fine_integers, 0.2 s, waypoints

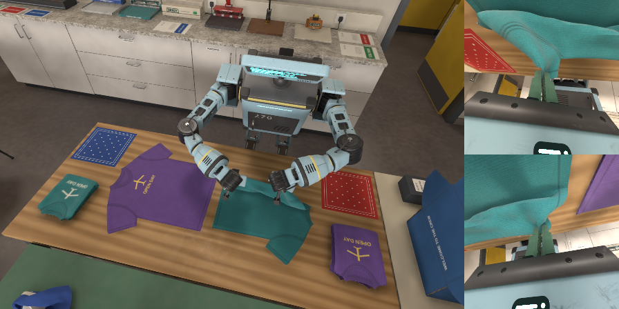R 428 -127 866, -66 -1 -75, 0 -100 1, 4. L 437 105 912, -59 23 -77, -36 -93 0, 4. Base. Camera 1175 -28 1865, -66 -11 -74, -20 98 4
42837,-12746,86635,29289,-134,-11076,430,43726,10461,91164,-28007,5226,10067,427,0,0,0

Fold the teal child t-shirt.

42682,-12772,86716,29364,-99,-10934,584,43434,10465,91259,-28009,5209,10179,585,10,24,2
